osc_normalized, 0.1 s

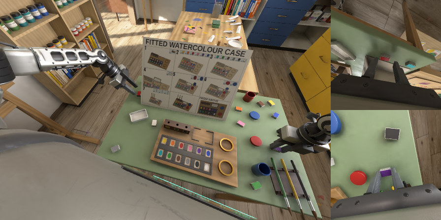R 401 -350 19, 0 0 -100, -4 -100 0, 29. L 473 330 40, 16 -52 -84, 95 30 0, 42. Base. Head 20 56. Camera 107 24 509, 53 19 -83, 34 -94 0

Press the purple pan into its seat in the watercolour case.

[-0.013, 0.035, 0.050, 0.000, 0.000, 0.000, 0.99, 0.000, 0.000, 0.000, 0.000, 0.000, 0.000, 0.24, 0.000, 0.000, 0.000, 0.000, 0.000]
